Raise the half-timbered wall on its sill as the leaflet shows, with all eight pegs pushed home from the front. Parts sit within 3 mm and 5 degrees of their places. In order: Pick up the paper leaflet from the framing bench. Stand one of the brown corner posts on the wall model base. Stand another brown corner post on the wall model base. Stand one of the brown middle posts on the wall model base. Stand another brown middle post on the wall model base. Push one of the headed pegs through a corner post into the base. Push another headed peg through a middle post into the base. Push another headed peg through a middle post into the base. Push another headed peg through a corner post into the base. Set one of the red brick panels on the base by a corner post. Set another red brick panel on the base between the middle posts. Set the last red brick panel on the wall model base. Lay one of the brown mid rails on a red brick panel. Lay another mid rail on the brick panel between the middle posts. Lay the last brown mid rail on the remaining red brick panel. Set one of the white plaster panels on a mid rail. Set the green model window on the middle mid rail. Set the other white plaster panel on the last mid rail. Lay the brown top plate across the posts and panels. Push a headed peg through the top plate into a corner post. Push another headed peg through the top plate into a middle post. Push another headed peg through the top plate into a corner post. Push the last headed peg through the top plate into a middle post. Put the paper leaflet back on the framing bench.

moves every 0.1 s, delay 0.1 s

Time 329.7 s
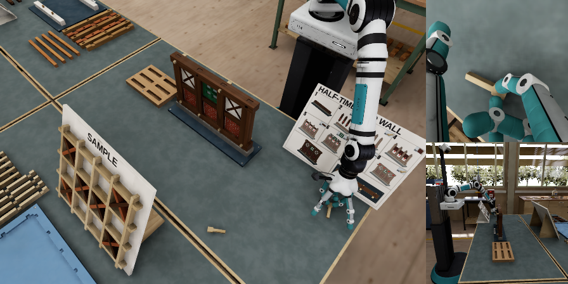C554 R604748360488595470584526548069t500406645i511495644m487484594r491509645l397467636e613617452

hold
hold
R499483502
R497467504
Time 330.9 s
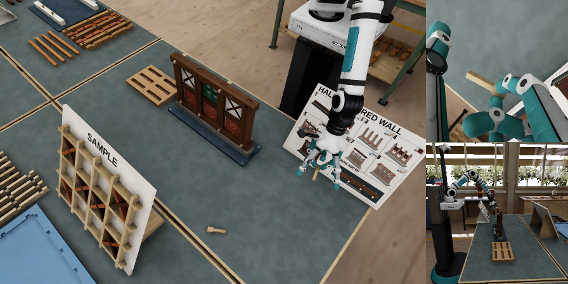C554 R586713383487595471587525544069t500406645i511495644m487484594r491509645l397467636e606582470

R466465534498505500500
R466464533498505501500
R467463533498504502500
R469462533498503502500
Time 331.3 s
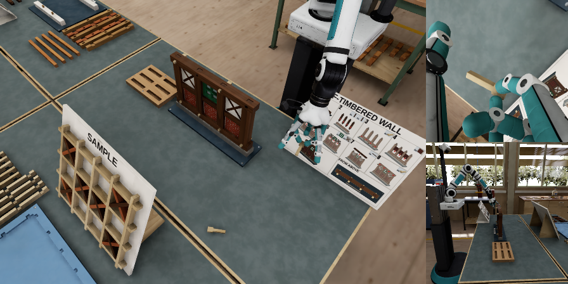C554 R572697397484594468589527536069t500406645i511495644m487484594r491509645l397467636e601568485

R472462535499503502500
R475463539500502502500
R478467544501502502500
R480473549502502501500
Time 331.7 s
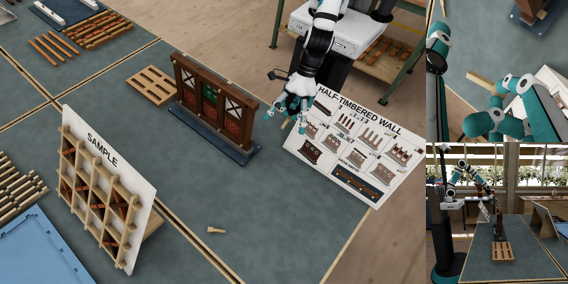C554 R560681413480592467589531533069t500406645i511495644m487484594r491509645l397466636e601557503

R481481552504505500500
R480490552504508498500
R478501545503511497500
R476508535502512496500
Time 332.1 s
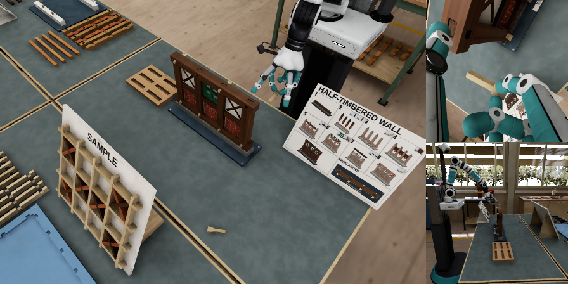C554 R551675435479594472593528525069t500406645i511495644m487484594r491509645l397467636e604552519

R478507513501509497500
R483503494
R488500489
R492499492
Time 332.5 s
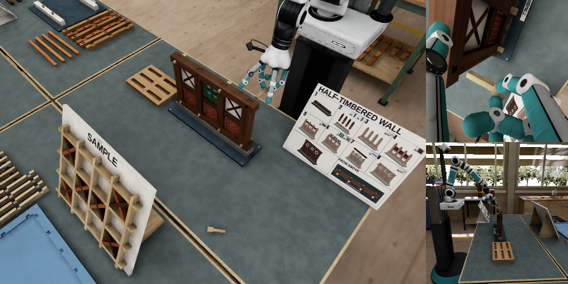C554 R543678439480595476596524516069t500406645i511495644m487484594r491509645l397467636e601552518

R496499497
hold
hold
hold
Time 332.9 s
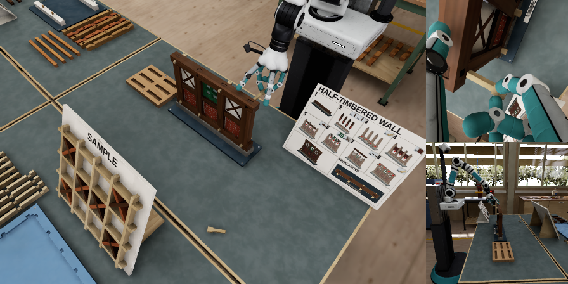C554 R541678437480595476596525516069t500406645i511495644m487484594r491509645l397467636e600553516

hold
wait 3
R499500501498498499500
R498500499496496499500
R496500497496497500500
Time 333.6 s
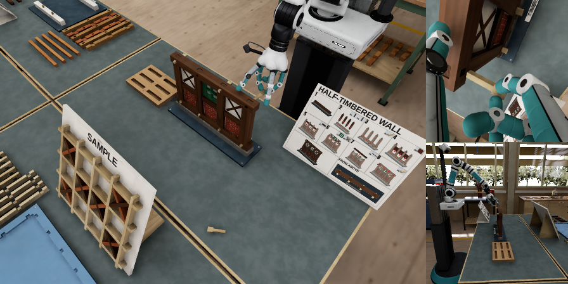C554 R541678437481595474595524518069t500406645i511495644m487484594r491509645l397467636e599553516

R494499497
R493499496
R493499494
R492499492
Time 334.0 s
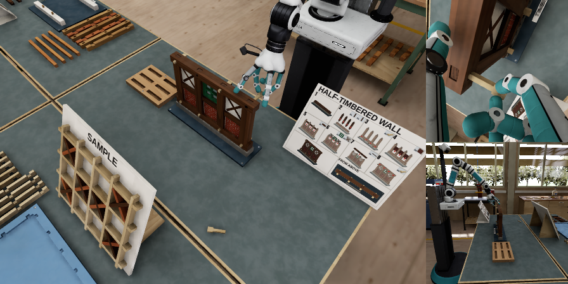C554 R539678434481594471595525519069t500406645i511495644m487484594r491509645l397467636e598554515

R491499492
R491499492
R491499492
R493499493
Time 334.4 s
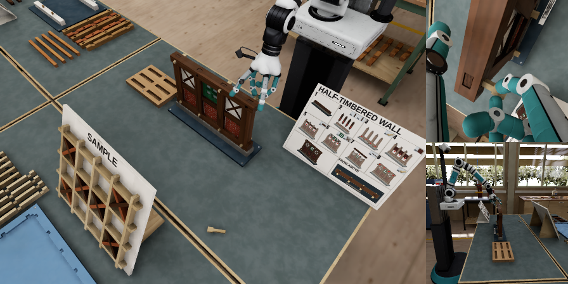C554 R535678430481594471595525519069t500406645i511495644m487484594r491509645l397467636e595555512

R494498495
R496499497
R497499498
hold
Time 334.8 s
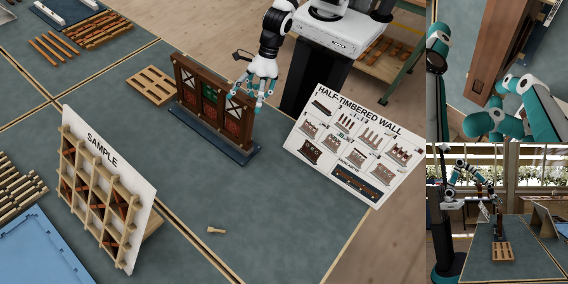C554 R532678428481594471595525519069t500406645i511495644m487484594r491509645l397467636e593556510

R499499501
hold
hold
Ri506498500r496505500
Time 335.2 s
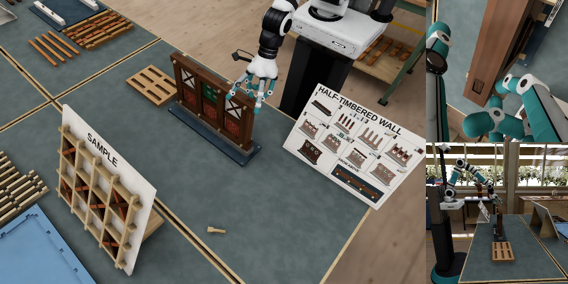C554 R532678427481594471595525519069t500406645i511495644m487484594r491509645l397467636e593557509

hold
hold
Ri506498500r497506500
Ri507498502r498505501
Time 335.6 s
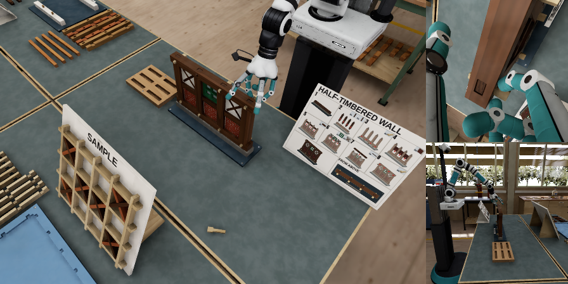C554 R532678427481594471595525519073t500406645i517494644m487484594r488514645l397467636e593557509

Ri505499502
Ri502500502
Rr500501501
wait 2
R511491513
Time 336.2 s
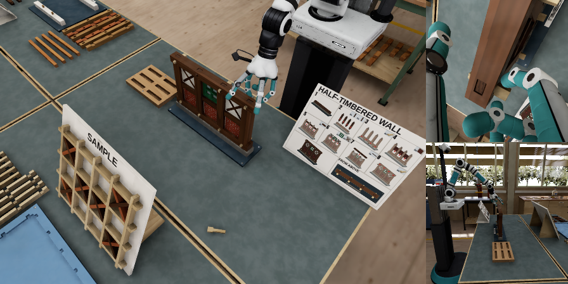C554 R532678427481594471595525519076t500406645i521493646m487484594r486519646l397467636e593557509

R520481523
R516466519i500500501
R507458509
R501465502
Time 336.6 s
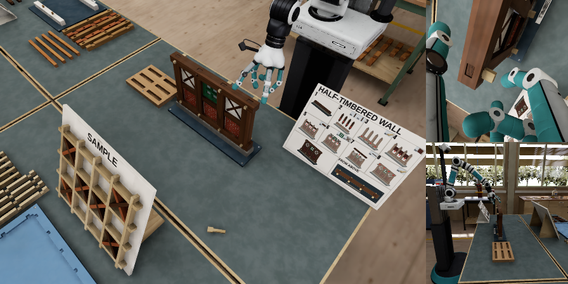C554 R538670433481594471595525519076t500406645i521493646m487484594r486519647l397467636e600552518

R499478500
R499489500
R499496502
hold
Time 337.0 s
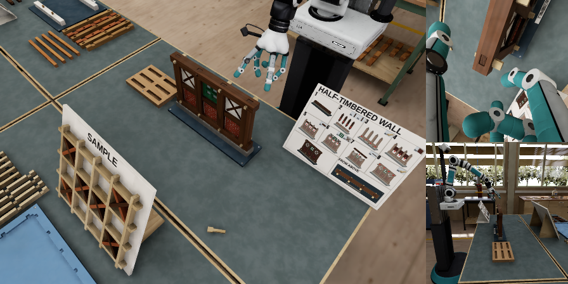C554 R538659433481594471595525519076t500406645i521493647m487484594r486519647l397467636e604551523

hold
Rt500510503i530491506m506508519r490514502l491497494
R500499501t500530502i589471485m529539548r481526501
Rt500525501m549567550r478531500l493498494
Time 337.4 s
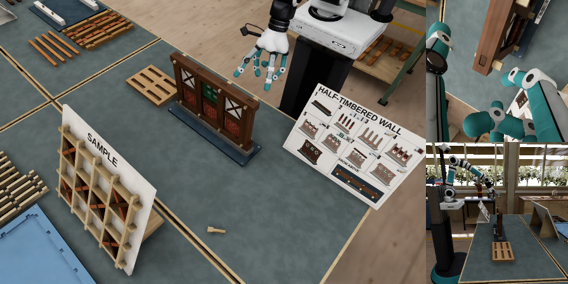C554 R538659434481594471595525519076t500408646i526491649m488484597r485521647l394466635e604551523

Rt500512498m540555532
Rt500497498m533544509r487518498
Rt500492499i509497492m518524500r489514499l496499496
Rt500491500i505499496m514519500r490513500l496499496
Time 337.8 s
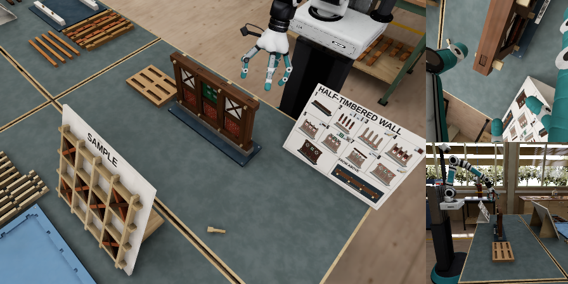C554 R538659434481594471595525519110t500430647i608465633m532545647r463551647l391465632e604551523

Rt500491500m510514499r493510499
Rt500490500i501500499m508511499r493510499l496498496
Rt500489500m506509500r494508500l496498496
Rm503504501r497505501
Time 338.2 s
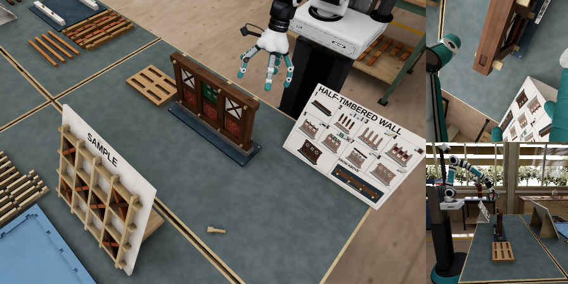C554 R538659434481594471595525519147t500418647i613464629m548566647r452566647l390465632e604551523

Rm503504500r497504500l499500499
Rt500498500
Rt500503500i501499498m500500499r500500499l496499496
Rt500514505i492502507m492488505r507490504l501500501
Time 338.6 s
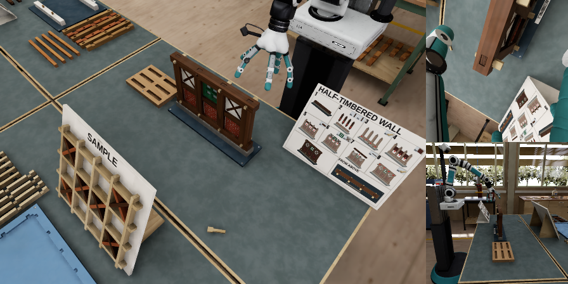C554 R538659434481594471595525519158t500410647i613464629m553573647r447573647l389464631e604551523

Rt500522506i488504509m492488504r508488504l511504509
Rt500523506i488504509m491488504r508488504l511504510
Rt500525503i488504508m491488503r509488503l512504509
Rt500529499i487504507m491488502r509488502l512504508
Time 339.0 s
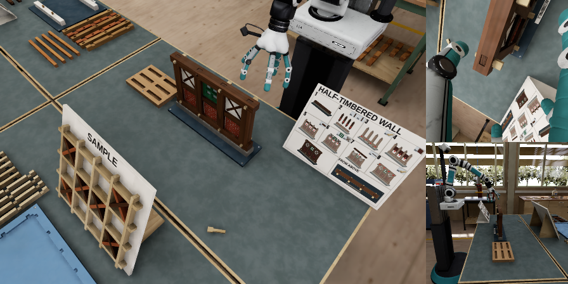C554 R538659434481594471595525519128t500434653i601467638m544560651r456561651l396467637e604551523

Rt500529496i487504507m491488501r509488501l513504508
Rt500528493i487504506m492489501r509488501l513504507
Rt500527490i487505505m493491500r507490500l513504506
Rt500526487i487505505m495493499r506492499l514504506
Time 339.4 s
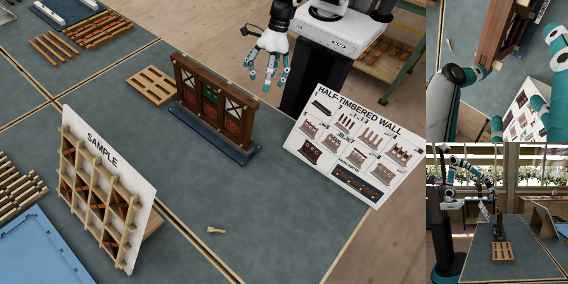C554 R538659434481594471595525519080t500470649i586472646m534546653r466546652l411471646e604551523

Rt500523487i486505504r504495499l514504505
Rt500518489i486504503m497496499r503496499l514504504
Rt500515491i486504503m497496499r503496499l514505504
Rt500514491i486504502m497496498r503496498l514505503
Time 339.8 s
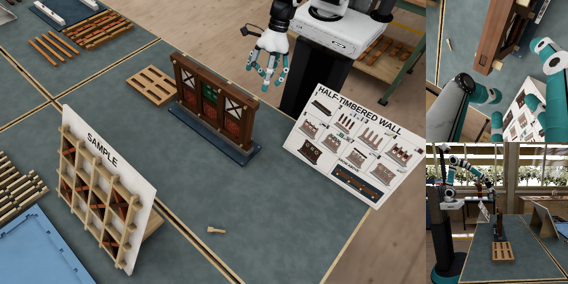C554 R538659434481594471595525519050t500499633i570477650m529540652r471539651l428476652e604551523

Rt500513490i486505501l514505502 B505504500
Rt500512490i486505501m498497498r502497498l514505501 B514511500
Rt500512489i486505500m498497498r502497498l514505501 B523520500
Rt500512484i486504499m498497498r502497498l514504500 B532527500
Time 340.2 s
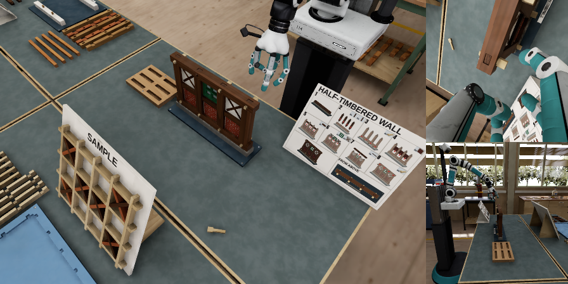C554 R538658430481594470595525519052t500516622i553483652m526535649r474535649l444482655e603551520

Rt500510483i486504499m498497498r502497498l514504499 B539532500
Rt500506489i486504498m498498498l514504499 B544536500
Rt500503493i487504497r501499499l514505498 B547540500
Rt500501495i487504497l512504498 B549541500
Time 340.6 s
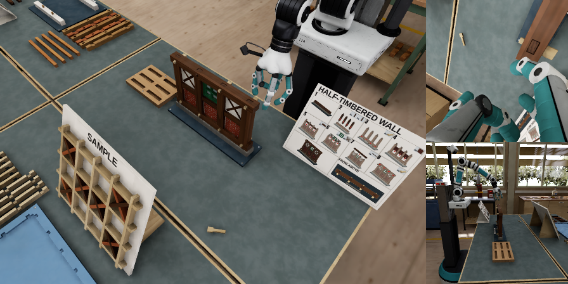C554 R536659406481594471595525519054t500527604i537488651m523532647r477532647l461487654e602551498

Ri488504497l509503498 B548540500
Ri490503497l506502498 B545537500
Rl504501498 B540533500
Ri497501499l503501498 B534528500
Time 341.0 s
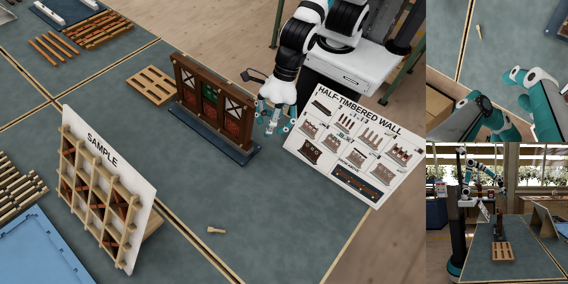C554 R535659379481594471595525519054t500528600i523492647m523531646r477531647l472491652e601551471

Rl503501498 B526521500
Rl503501498 B517514500
Rl503501498
Rl503501498
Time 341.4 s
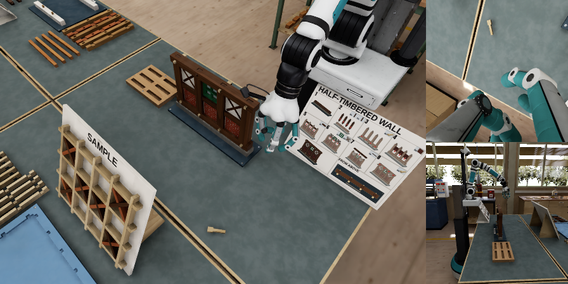C554 R534659366481594471595525519054t500528600i522493647m523531646r477531647l476492649e600551456

Rl503501498
hold
hold
hold
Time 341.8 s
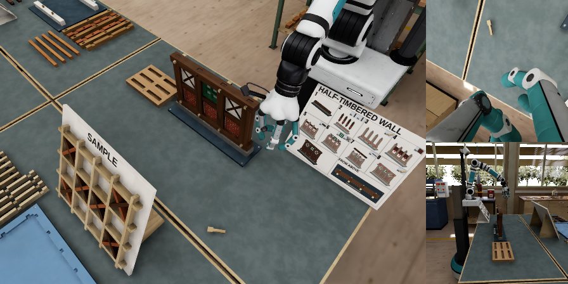C554 R534659367481594471595525519054t500528600i521493647m523531646r477531647l479493647e600551456

hold
hold
R494507498500511497500
R488516493500523493500
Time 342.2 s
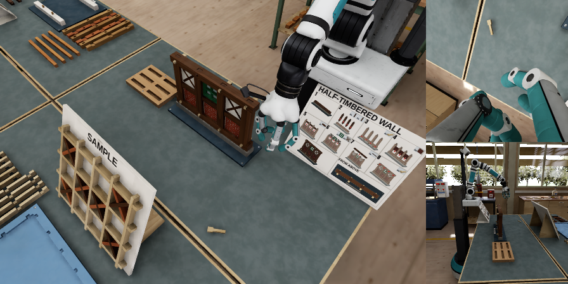C554 R534659366481594471596524517054t500528600i521493647m523531646r477531647l479493647e600551456

R483524489499532491500
R479527488499537491500
R479529488499540491500
R480529488499540492500
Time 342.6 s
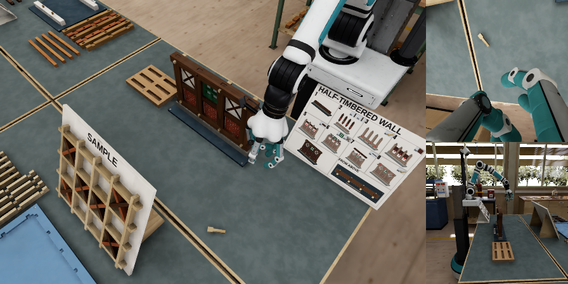C554 R526670361482596480594511468054t500528600i521493647m523531646r477531647l479493647e591555444

R480528488498540493500
R481528488498541493500
R481529489499541494500
R481530489499541494500
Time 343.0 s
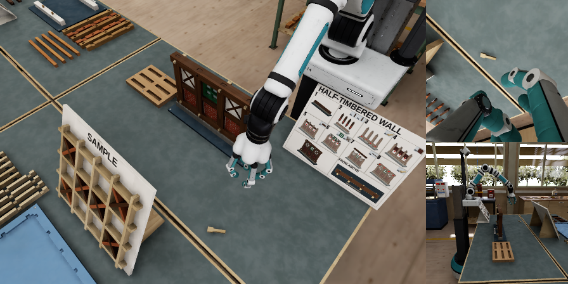C554 R517684356484598490558501419054t500528600i521493647m523531646r477531647l479493647e581564431

R482530489498541495500
R482530490498541495500
R482529490498542496500
R482529490498542496500
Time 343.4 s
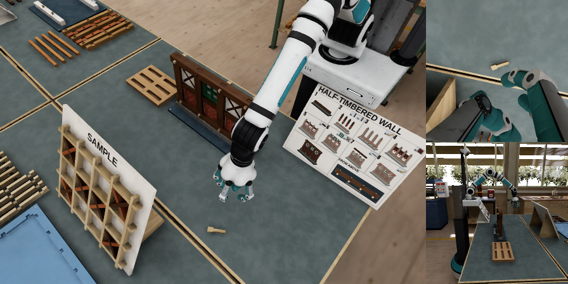C554 R509697350488599497500497400054t500528600i521493647m523531646r477531647l479493647e571577420

R482530489498541497500
R482530490498541497500
R483529490498542497500
R483529490498542498500
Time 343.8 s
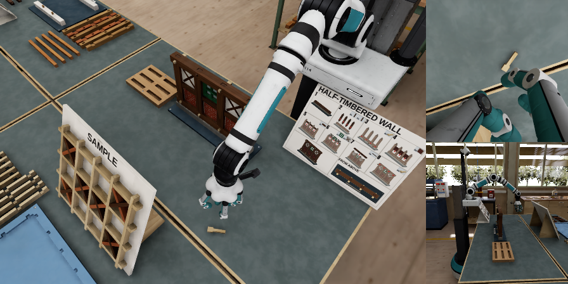C554 R501711345493600501440497420054t500528600i521493647m523531646r477531647l479493647e563592412

R483530491497541498500
R484530492497541498500
R485529493497542498500
R487529493498540499500
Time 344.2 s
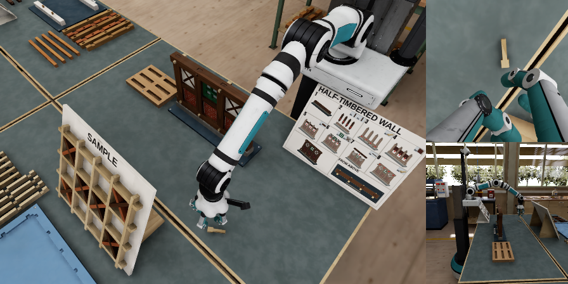C554 R494725341497600502404498471054t500528600i521493647m523531646r477531647l479493647e556610407

R491526495498533499500
R494522498498524499500
R497515500499513500500
R499510501
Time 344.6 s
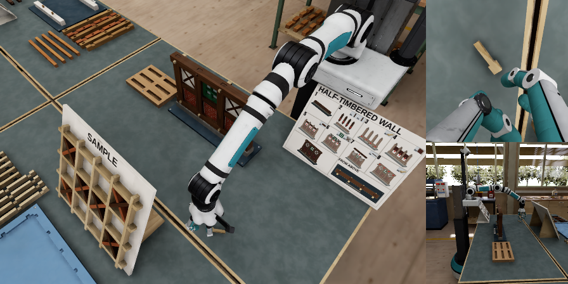C554 R491736339500600500401500516054t500528600i521493647m523532646r477531647l479493647e552625406

hold
hold
hold
hold
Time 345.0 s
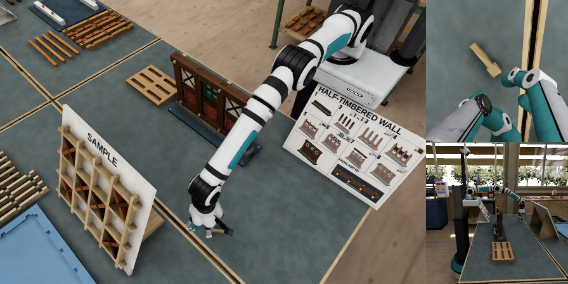C554 R490738339499600500401499517054t500528600i521493647m523531646r477531647l479493647e552628406

R501505500
R501512500500499499500
R501517500
R501517500499500500500
